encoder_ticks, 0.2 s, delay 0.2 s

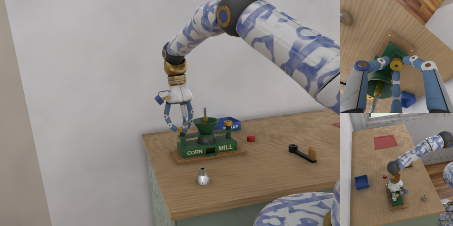R joints -24 49 -11 61 6 72 10, 621 175 111, -1 -4 -100, 100 8 -1, 34, tips 0 -25 146, 22 13 147, -21 12 147. Torso joints 578. Base. Camera -213 364 369, 96 -17 -23, -19 -98 -8
1777,2601,1925,2745,2118,2864,2164,34,0,-25,146,22,13,147,-21,12,147,578,0,0,2048

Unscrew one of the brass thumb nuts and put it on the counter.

1778,2601,1928,2744,2115,2864,2151,11,0,-19,147,16,9,147,-13,8,147,578,0,0,2048
